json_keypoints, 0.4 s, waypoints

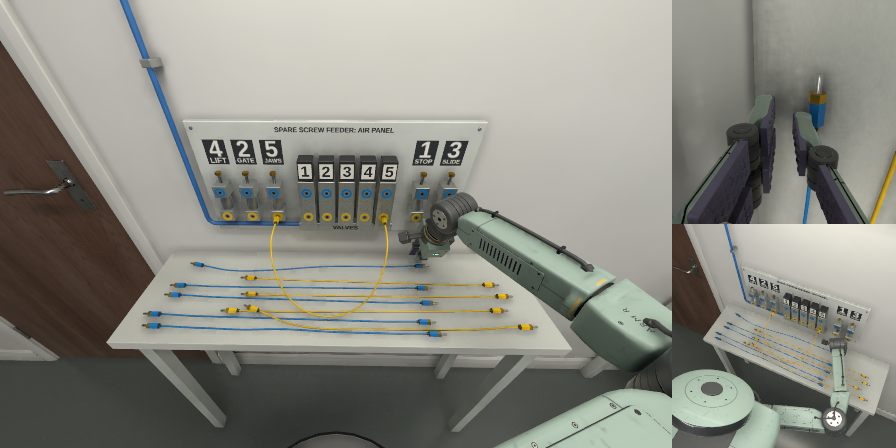R 766 -238 39, 42 0 -91, -91 -2 -42, 13. Base. Head 0 38. Camera 242 0 560, 79 0 -61, 0 -100 0
{"arm": {"points": [715.5, -238.9, 147.6, 780.7, -238.0, 45.5, 750.9, -238.6, 31.8]}, "base": [0.0, 0.0, 0.000], "head": [0.000, 0.661]}

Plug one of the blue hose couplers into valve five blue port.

{"arm": {"points": [717.8, -238.3, 130.4, 775.2, -237.6, 24.6, 756.9, -237.9, 16.5]}}
